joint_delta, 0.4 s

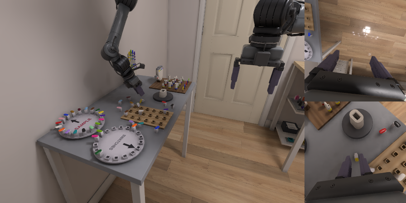R joints -36 48 -10 82 -63 -23 102, -5 -411 68, -40 25 -88, 53 85 0, 26. L joints -3 32 -66 130 45 -103 25, 202 100 265, 0 0 -100, 0 100 0, 94. Torso joints 743. Base. Camera 772 13 477, -81 -36 -47, -40 92 -2

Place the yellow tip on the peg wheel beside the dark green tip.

R573457453384531500430500 B500500500
